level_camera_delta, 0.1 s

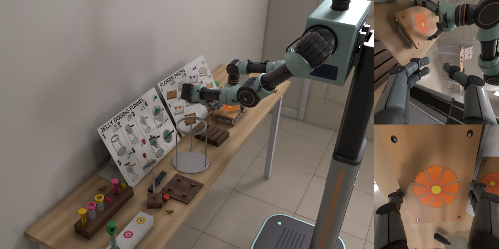R 245 1171 1923, -3 100 1, -87 -3 50, 125, tips 0 -72 146, 12 70 147, -12 70 147. L 175 1019 1732, 68 49 55, 48 -86 17, 25, tips 0 22 145, 12 -20 146, -12 -21 146. Base. Camera 1229, 0 56 83, 100 -1 0

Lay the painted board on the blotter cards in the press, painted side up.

R500507500500500500485t500520505i500485504m500485504 L500500500500500500501t500500500m500500500 B500500500
